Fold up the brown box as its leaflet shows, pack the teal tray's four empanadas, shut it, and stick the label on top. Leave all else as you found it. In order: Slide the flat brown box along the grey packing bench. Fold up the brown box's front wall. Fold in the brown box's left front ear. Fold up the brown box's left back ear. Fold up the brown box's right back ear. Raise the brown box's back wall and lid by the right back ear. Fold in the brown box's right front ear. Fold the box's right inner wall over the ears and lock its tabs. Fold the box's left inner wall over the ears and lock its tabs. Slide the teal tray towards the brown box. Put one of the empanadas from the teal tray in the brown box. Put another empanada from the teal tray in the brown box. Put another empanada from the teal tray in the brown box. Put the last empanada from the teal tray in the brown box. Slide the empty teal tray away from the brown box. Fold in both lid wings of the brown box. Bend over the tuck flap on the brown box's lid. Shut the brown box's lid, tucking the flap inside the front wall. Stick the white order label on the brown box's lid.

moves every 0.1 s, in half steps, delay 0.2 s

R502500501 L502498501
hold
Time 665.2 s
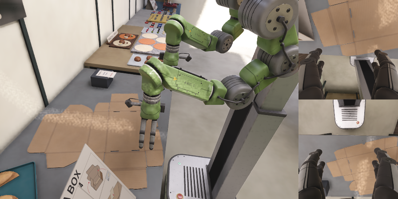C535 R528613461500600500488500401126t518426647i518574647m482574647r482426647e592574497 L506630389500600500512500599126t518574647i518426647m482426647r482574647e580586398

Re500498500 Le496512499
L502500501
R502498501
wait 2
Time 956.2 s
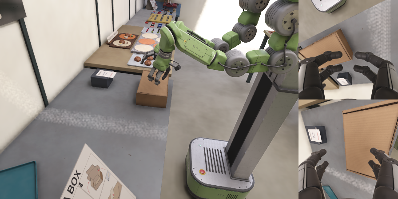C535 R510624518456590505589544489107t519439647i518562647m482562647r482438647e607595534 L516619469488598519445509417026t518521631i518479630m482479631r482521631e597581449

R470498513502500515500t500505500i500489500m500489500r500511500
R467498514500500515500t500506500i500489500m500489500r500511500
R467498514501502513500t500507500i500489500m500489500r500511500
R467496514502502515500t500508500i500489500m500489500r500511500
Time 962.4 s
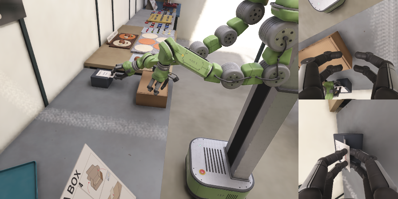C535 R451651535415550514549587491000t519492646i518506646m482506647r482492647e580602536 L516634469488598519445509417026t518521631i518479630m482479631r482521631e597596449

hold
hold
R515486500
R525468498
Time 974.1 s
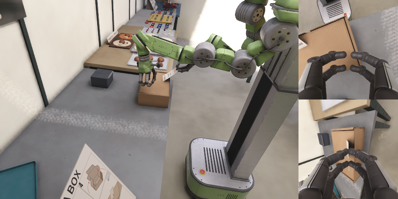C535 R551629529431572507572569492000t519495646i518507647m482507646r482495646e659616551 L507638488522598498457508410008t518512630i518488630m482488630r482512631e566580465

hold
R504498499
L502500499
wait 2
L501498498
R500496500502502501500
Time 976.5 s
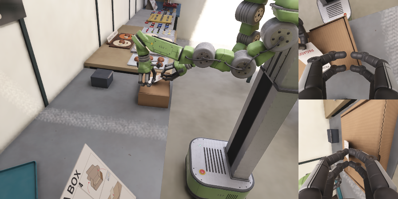C535 R529637514421559517559580494000t519495646i518507647m482507646r482495646e640621543 L507638488522598498457508410008t518512630i518488630m482488630r482512631e566580465

hold
hold
R502498501
Rt500507497i500489495m500492496r500508496
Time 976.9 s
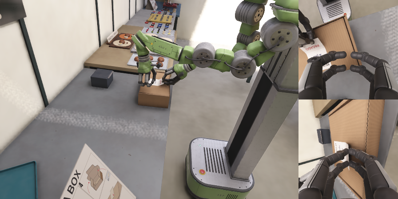C535 R531644514427566517566574493000t519495646i518507647m482507646r482495646e640621543 L507638488522597498457508410008t518512630i518488630m482488630r482512631e566580465

R504498499t500502499i500496499m500497499r500503499
Rt500499500i500501500m500501500r500499500
R506498500t500499500m500501500r500499500
Rt500498500i500502500m500501500r500498500
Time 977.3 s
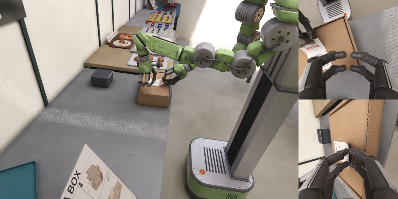C535 R531643514427567517566574493000t519495646i518507647m482508647r482495646e640621543 L507638488522598498457508410008t518512630i518488630m482488630r482512631e566580465

R504496499t500497500i500503500m500502500r500497500
R502494501t500494500i500506500m500505500r500493500
R504492501t500489500i500513499m500511499r500488500
R504492499t500485500i500520498m500515499r500484500
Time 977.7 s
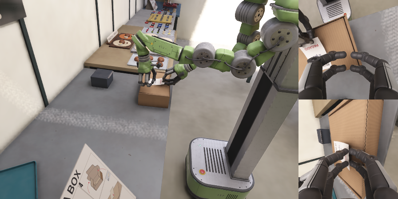C535 R532643514427567517566574493000t519493647i518509647m482510647r482493646e640621543 L507638488522598498457508410008t518512630i518488630m482488630r482512631e566580465

R506494500t500487500i500520498m500511500
R506494500i500516498m500508500
R506496500i500512500m500505501
R504496499m500502500
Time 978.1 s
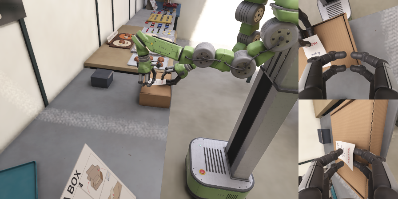C535 R532642514427566517566574493029t519478647i518523645m482522646r482479646e640621543 L507638488522598498457508410008t518512630i518488630m482488630r482512631e566580465

R504496499
R504496499i500505501m500499500
Ri500503502
Ri500501502
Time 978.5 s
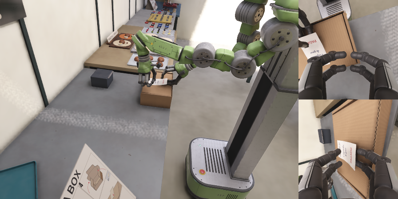C535 R532641514427567517566574493040t519475647i518530645m482526647r482475646e640621543 L507638488522598498457508410008t518512630i518488630m482488630r482512631e566580465

Ri500500502
Ri500498501
R502498501i500497501
R502496501499500496500i500497500
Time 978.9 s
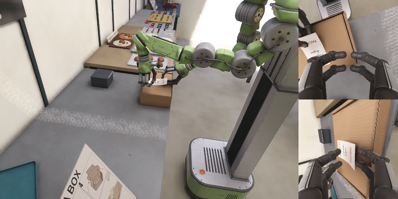C535 R533641513427567517567574493040t519475647i518531647m482525647r482475646e640621543 L507638488522598498457508410008t518512630i518488630m482488630r482512631e566580465

R500492500500498492500i500496499
R498490499499498489500i500496499
R500490500498500491500
R504494499500502494500
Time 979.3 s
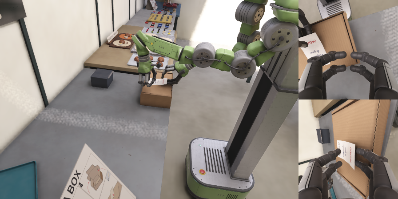C535 R533640513430569516569572494037t519475647i518527647m482525647r482475646e639620542 L507638488522598498457508410008t518512630i518488630m482488630r482512631e566580465

R509496498500500494500
R513496497500500494500
R516496500
R513498499
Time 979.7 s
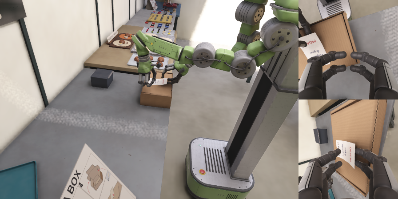C535 R533639513434573516573568493035t519475647i518525647m482525647r482475646e637619541 L507638488522598498457508410008t518512630i518488630m482488630r482512631e566580465

hold
hold
hold
R491486512493498486500 Lt500506500i500493500m500494500r500506500
R481470524489498472500 Lt500509500i500491500m500491500r500509500
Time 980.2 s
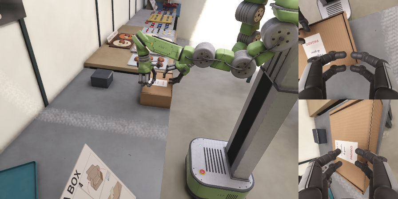C535 R535639513434574516574567493034t519475647i518525647m482525647r482475646e638619542 L507638488522598498457508410008t518512630i518488630m482488630r482512631e566580465

R476462535486496467500
R478464546485496469500
R480470575486500476500
R484476601488504482500 L505498503i500499500
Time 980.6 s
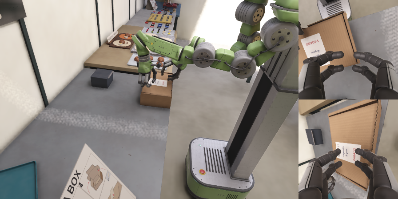C535 R532635517446584510583555490034t519475647i518525647m482525647r482475646e630615539 L507638488522598498457508410023t518520631i518481630m482481630r482519631e566580465

R488482617488508489500 L514502524500494508500
R490484619488508491500 L523508545500486516500
R491486622488508491500 L530512559501482521500
R490486619490508491500 L529512563501482521500
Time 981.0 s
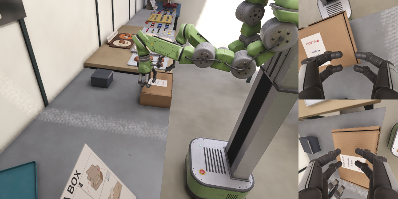C535 R528630536458591502590541484034t519475647i518525647m482525647r482475646e622610541 L507638489520598498458507410026t518521630i518479630m482479630r482521631e568581466

R489488615490508491500 L527516565501482521500
R491490605492508492500 L525518564501482519500
R492490587494506492500 L522526559501488513500
R496492565495504495500 L517532554
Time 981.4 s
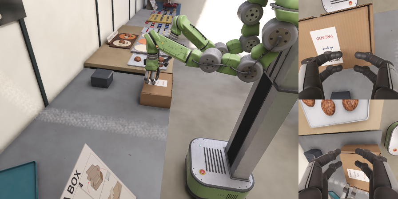C535 R527628557464593497591534477034t519475647i518525647m482525647r482475646e615605549 L512640501507600500468502405026t518521630i518479630m482479630r482521631e578589469

R497494534 L513534538
L507530522
L504526509
R503498495 L502518501
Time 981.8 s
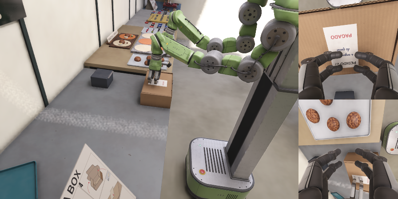C535 R525627574468595493592528472034t519475647i518525647m482525647r482475646e610601555 L515646513500600500474500403026t518521630i518479630m482479630r482521631e581592473

L505514497
hold
Lm500499502
Lt500500501r500500502
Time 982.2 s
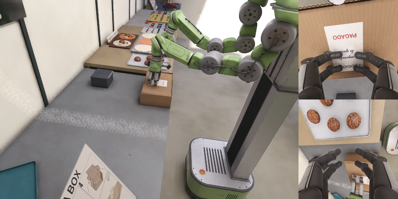C535 R525626574468595493591529472034t519475647i518525647m482525647r482475646e610601555 L515650515499600500474500403026t518521630i518479630m482479630r482521629e581593474

Li500499501
hold
Lr500500502
Lt500500501
Li500499501r500501502
R498500499 Lr500501503
Lm500498502
hold
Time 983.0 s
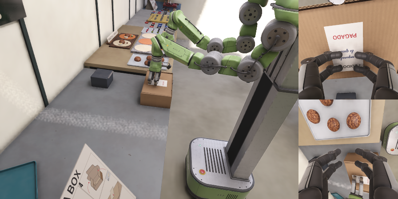C535 R525627574468595493591529472034t519475647i518525647m482525647r482475646e610602555 L515650515499600500474500403026t518521630i518479630m482479630r482521630e581593474

Lt500500501i500499501r500501503
Lm500498502
L505512497
L505508497t501500501i500499501r500502503
L505506497m500498502
Lm500498502r500502503
L509506498m500498502
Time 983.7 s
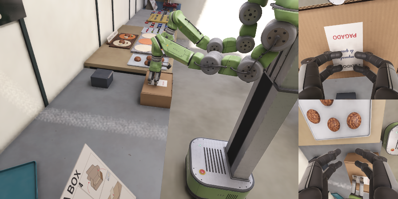C535 R525627574468595493592529472034t519475647i518525647m482525647r482475646e610602555 L515650515499600500474500403026t519521631i518479631m482479631r482520630e581593474

L511506497
L514506495t499500500i500500499
L516506496r500502502
L514506495t499500499
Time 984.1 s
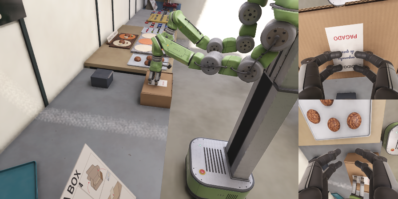C535 R525627574468595493591529472034t519475647i518525647m482525647r482475646e610602555 L516649515499600500474500403027t519521631i518478631m482479631r482521631e582593474

Lm500498501r500503502
hold
hold
L514506495r500503501
L524506494m500498500
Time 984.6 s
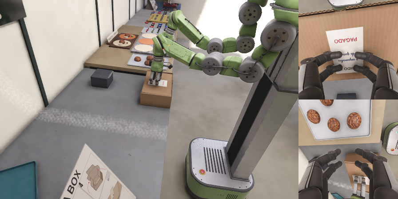C535 R525627574468595493591529472034t519475647i518525647m482525647r482475646e610602555 L517649515499600500474500403026t518521630i518479630m482479631r482520631e583594473

L535506493m500499500r500503501
L539504492
L541504492
L537504493
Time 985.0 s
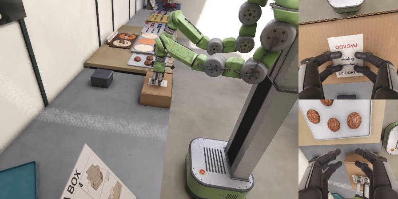C535 R525627574468595493592529472034t519475647i518525647m482525647r482475646e610602555 L522650515499600501474500403026t518521630i518479630m482478631r482522631e586595472

L526506494
L514508495r500501501
L507510496m500501500
L505514495
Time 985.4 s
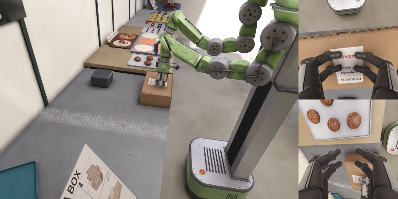C535 R525627574468595493592529472034t519475647i518525647m482525647r482475646e610602555 L527650514499600500474500403026t518521630i518479630m482478631r482522631e591597470

hold
Lr500500502
hold
hold
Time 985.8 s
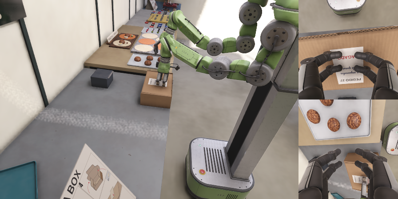C535 R525627574468595493591529472034t519475647i518525647m482525647r482475646e610602555 L528650514499600501474500403026t518521630i518479630m482479630r482522630e592597470

L505504497
L509492496t501504501i500497501m500497501r500504503
L524474496499498502500t500508500i500493500m500492501r500509502e516500494
L543460493502494507500t500507500i500494500m500493500r500509501e539508483
L570466491502490515500r500504499
L591484491503486519500t500501500r500500498
L600502491505484522500
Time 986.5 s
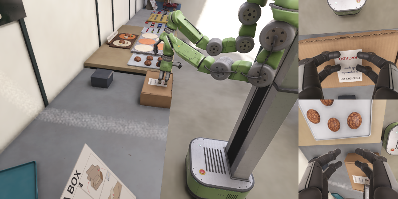C535 R524627574468595493592529472034t519475647i518525647m482525647r482475646e610602555 L530647513498600500475500403035t518526631i518475631m482475631r482527632e596598468

L591516491505484522500
L562546493503490513500
L532574496501496504500
L511578497
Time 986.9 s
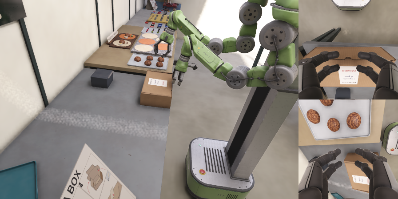C535 R525627574468595493592529472034t519475647i518525647m482525647r482475646e610601555 L550645512481598503486500401040t518528631i518472631m482472631r482528630e615604458

L502564499
L492536500
L484514500
L477502502
